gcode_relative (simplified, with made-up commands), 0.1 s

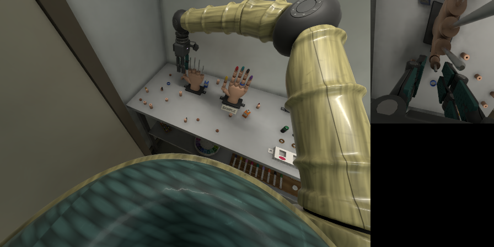R 768 337 892, 0 0 -100, -100 5 0, 32. Camera 116 29 1366, 51 23 -83, 41 -91 0

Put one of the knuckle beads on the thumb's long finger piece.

G91 G1 X0.6 Y-0.2 Z14.9
